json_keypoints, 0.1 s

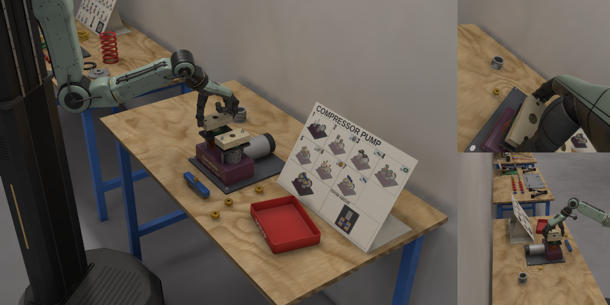R 460 244 188, 0 0 -100, 62 78 0, 98, tips 19 -2 149, 31 115 150, 8 116 150, -13 49 76. Base. Camera 1029 -1315 1103, -27 80 -54, 95 31 -1
{"arm": {"points": [460.0, 244.1, 308.1, 423.4, 197.3, 188.3, 496.9, 289.8, 188.0], "thumb": [19.4, -1.6, 148.9], "index": [30.6, 115.3, 150.0], "middle": [8.4, 115.8, 149.9], "ring": [-13.2, 48.6, 75.6]}, "base": [0.0, 0.0, 0.000]}

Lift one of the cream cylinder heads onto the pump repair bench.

{"arm": {"points": [454.5, 248.5, 345.0, 422.5, 207.6, 225.2, 486.5, 288.4, 224.9], "thumb": [20.3, 25.1, 149.7], "index": [29.7, 100.8, 151.1], "middle": [8.3, 101.4, 149.8], "ring": [-13.2, 48.6, 73.1]}, "base": [0.2, 0.0, 0.000]}
